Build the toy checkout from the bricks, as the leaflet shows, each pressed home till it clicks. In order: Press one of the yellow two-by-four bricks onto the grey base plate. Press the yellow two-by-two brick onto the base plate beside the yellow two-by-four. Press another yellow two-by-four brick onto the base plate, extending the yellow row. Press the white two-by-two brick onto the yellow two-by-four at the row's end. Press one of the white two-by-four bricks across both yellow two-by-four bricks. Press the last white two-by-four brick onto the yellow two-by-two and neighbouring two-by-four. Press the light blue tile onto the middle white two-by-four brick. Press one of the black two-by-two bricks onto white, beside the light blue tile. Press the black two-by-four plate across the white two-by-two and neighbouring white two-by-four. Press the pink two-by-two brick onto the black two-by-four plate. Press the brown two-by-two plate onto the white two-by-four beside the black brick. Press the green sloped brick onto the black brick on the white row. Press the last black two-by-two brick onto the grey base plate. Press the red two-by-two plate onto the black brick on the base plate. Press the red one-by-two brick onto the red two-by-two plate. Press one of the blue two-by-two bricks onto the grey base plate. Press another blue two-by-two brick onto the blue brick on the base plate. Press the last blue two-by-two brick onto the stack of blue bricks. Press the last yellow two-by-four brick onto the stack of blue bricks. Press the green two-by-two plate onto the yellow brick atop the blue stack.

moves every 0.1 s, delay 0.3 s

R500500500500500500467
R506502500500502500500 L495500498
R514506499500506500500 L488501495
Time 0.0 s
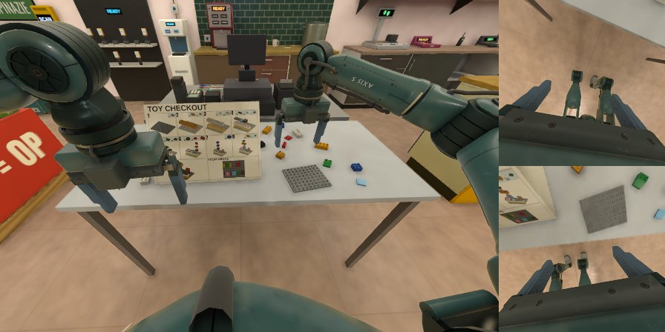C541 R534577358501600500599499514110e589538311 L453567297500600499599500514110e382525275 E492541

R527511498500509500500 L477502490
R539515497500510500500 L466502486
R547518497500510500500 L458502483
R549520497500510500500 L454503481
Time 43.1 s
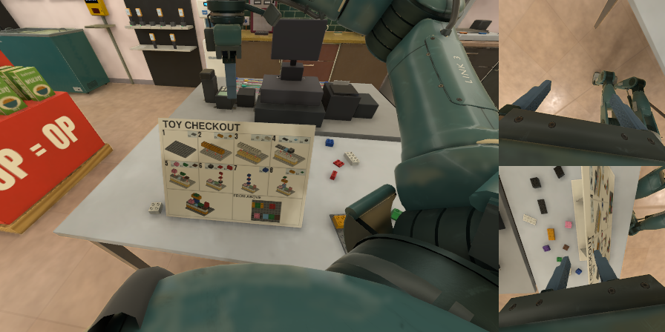C545 R486547354500600499505499400045e554510331 L382570233500600499588500547110e380543164 E471545

R453516476
R453516476
R453516476
R453517476
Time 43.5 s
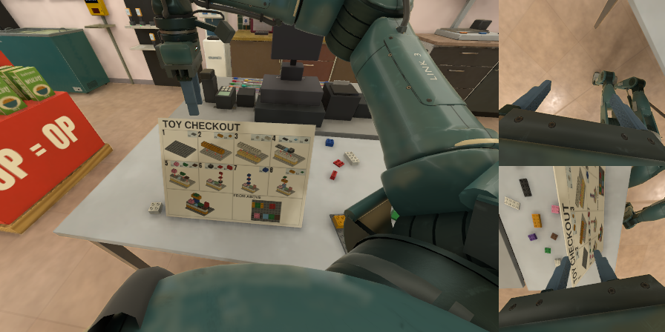C545 R466552344501600499506499400045e537510331 L382570233500600499588500547110e380543164 E471545

R454519477
R456523477
R460529479e461512484
R464535482
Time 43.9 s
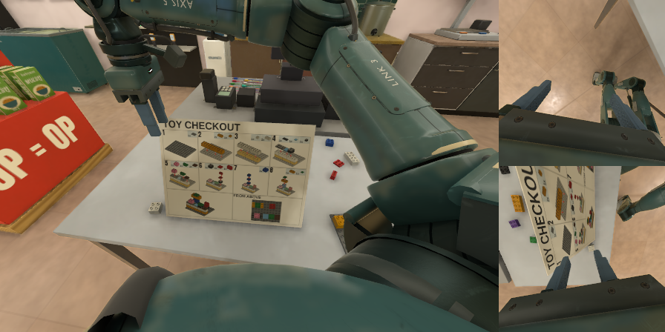C545 R446559334501600499506499400045e519513328 L382570233500600499588500547110e380543164 E471545

R472543486
R479549490
R487552494
R493553497
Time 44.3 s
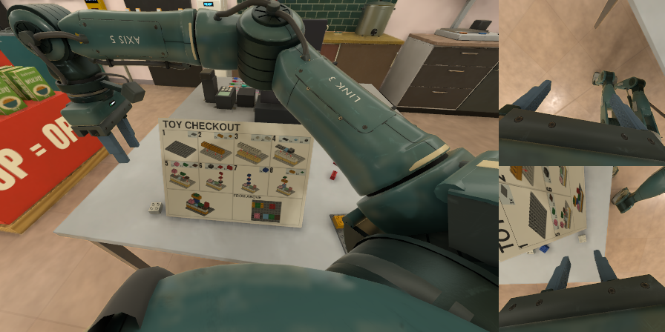C545 R428571326501600499506499400045e503518322 L382570233500600499588500547110e380543164 E471545

R498553499
R500552500
R500546501
R500538501
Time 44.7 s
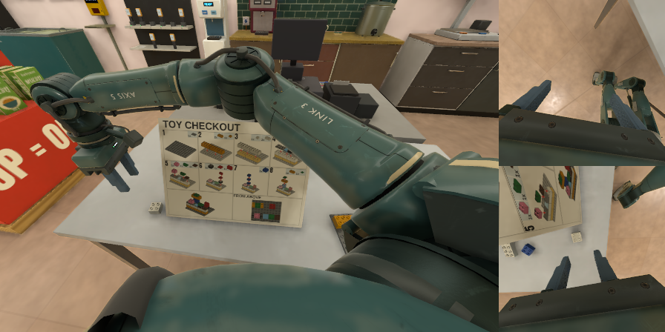C545 R422592322501600499506499400045e496530320 L382570233500600499588500547110e380543164 E471545

R500527501501500500500
R500519500
R500510500
hold
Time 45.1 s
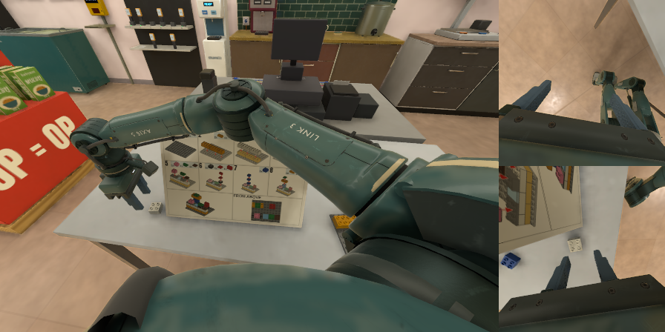C545 R422612322501600499506499400045e495540320 L382570233500600499588500547110e380543164 E471545

hold
hold
R501506505
R502512510499501500500
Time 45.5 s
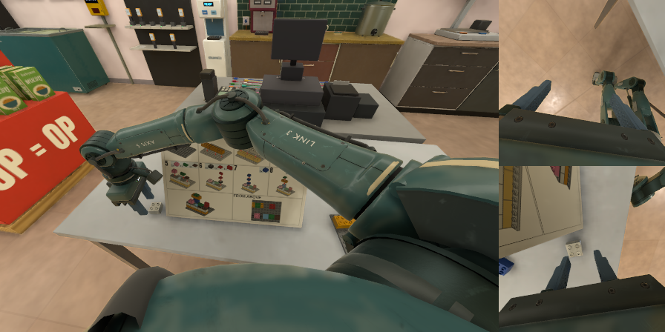C545 R422617322501600500506500400045e494543320 L382570233500600499588500547110e380543164 E471545

R502520511499502500500
R502523508
R501520503
R500513501
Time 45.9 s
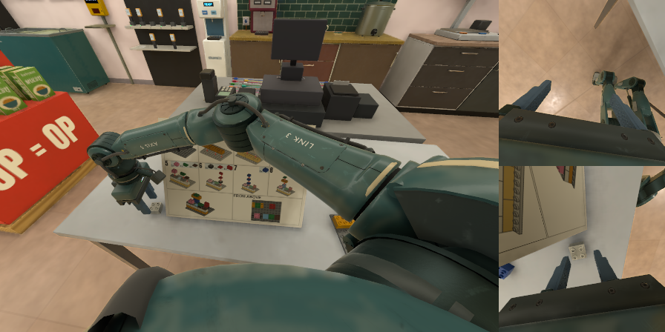C545 R423620325501600499505499400045e494545320 L382570233500600499588500547110e380543164 E471545

hold
hold
hold
R500500500500501500460
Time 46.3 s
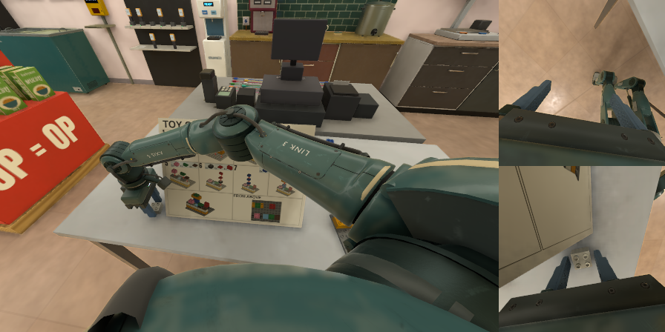C545 R423628326501600499505499400045e494550319 L382570233500600499588500547110e380543164 E471545

R500500500500501500460
R500500500500500500460
R500500500500500500465
hold
hold
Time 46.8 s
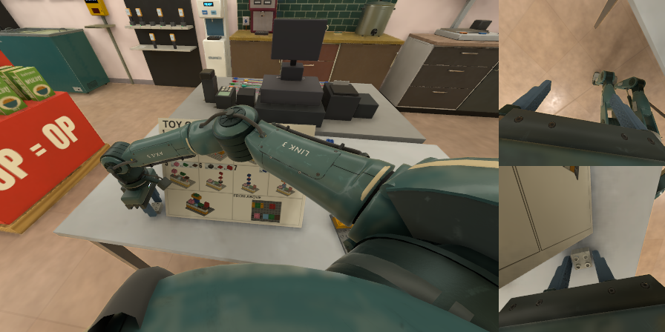C545 R423628326501600499504499400035e494550319 L382570233500600499588500547110e380543164 E471545

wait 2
R500488500
R500474500
R500459501
R500450500
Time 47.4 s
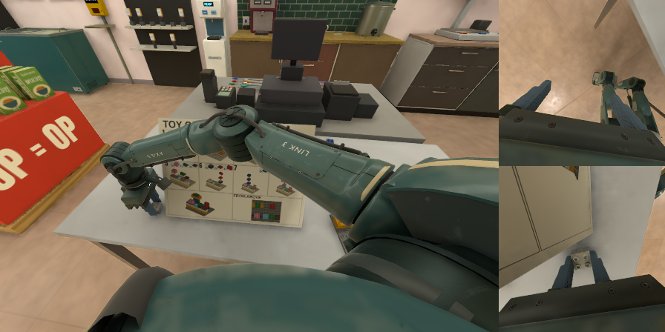C545 R423628326501600499504499400031e494550319 L382570233500600499588500547110e380543164 E471545

R500444499500503500500
R501443499500507500500
R501443500500509500500
R500443500500509500500
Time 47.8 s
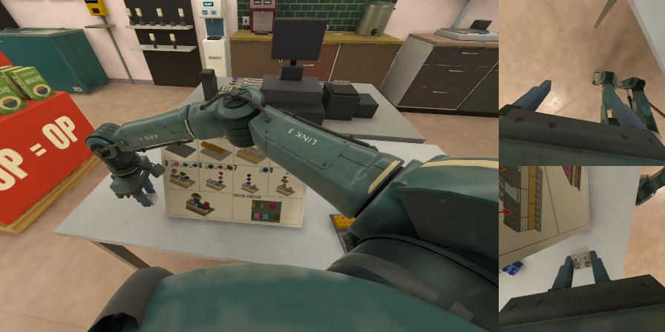C545 R423613327500600499504499400031e495541321 L382570233500600499588500547110e380543164 E471545

R500443500500509499500
R501443499499509499500
R503444499499509500500
R509446499500509500500
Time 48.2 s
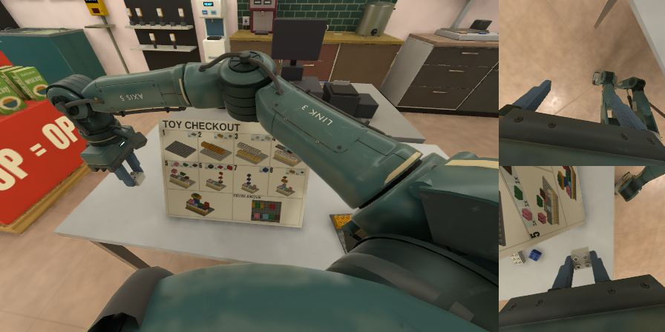C545 R423588327500600500492500400031e498528321 L382570233500600499588500547110e380543164 E471545

R521451499500509500500
R533460499500509500500
R545476499500509500500
R553492498500509499500
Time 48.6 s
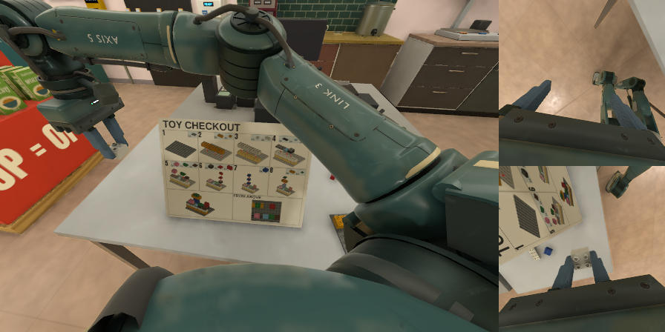C545 R425565326500600499479499402031e499517318 L382570233500600499588500547110e380543164 E471545

R556505498500509499500
R556512498499510499500
R555515498499510500500
R556515498499509500500
